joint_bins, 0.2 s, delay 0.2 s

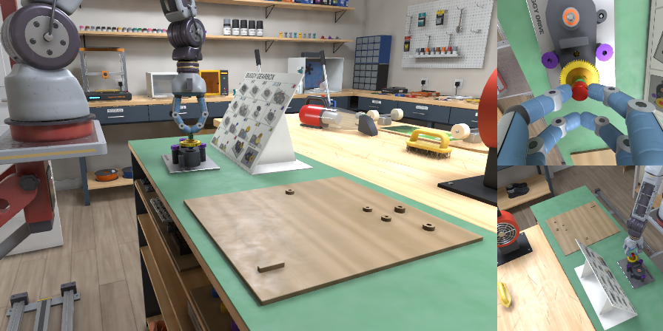R joints -16 23 140 -13 20 40, 547 77 118, -3 -9 -100, 98 -20 -1, 14, tips 18 -15 146, 18 15 146, -18 5 144, -18 -6 143. Torso joints 520. Base. Camera 287 -894 289, 40 88 -27, 91 -41 0

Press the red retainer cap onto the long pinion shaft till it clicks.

128 128 128 128 128 128 41 128 126 128 128 130 128 128 130 128 128 126 128 128 128 128 128
